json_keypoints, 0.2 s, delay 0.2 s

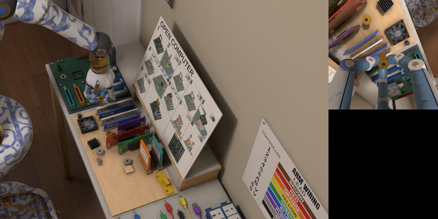R 466 2 124, 0 0 -100, -46 89 0, 16, tips 0 -15 145, 14 8 146, -14 7 145. Base. Camera 121 -1083 1516, 29 55 -78, 91 -40 6
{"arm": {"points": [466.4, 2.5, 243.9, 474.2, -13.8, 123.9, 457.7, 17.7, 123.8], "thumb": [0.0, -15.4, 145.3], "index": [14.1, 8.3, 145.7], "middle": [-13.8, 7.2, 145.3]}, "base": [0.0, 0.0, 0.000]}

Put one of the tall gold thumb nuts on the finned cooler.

{"arm": {"points": [481.8, 104.2, 241.1, 492.2, 101.2, 121.1, 472.9, 108.7, 121.1], "thumb": [0.0, 3.9, 134.5], "index": [-9.6, -5.6, 129.0], "middle": [10.0, -5.8, 129.3]}}
